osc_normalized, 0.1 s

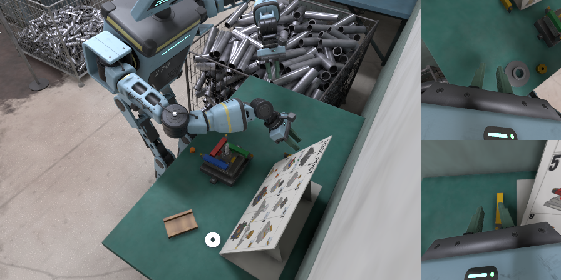R 737 1 94, 71 23 -66, 31 -95 0, 32. L 496 239 152, 47 -40 -79, -63 -77 1, 25. Base. Camera 922 -791 1003, -39 51 -76, 80 59 -1

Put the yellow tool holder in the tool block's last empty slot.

[0.047, -0.015, -0.018, 0.002, -0.006, -0.086, 0.41, 0.012, 0.030, -0.007, -0.012, -0.011, -0.082, 0.54, 0.000, 0.000, 0.000]
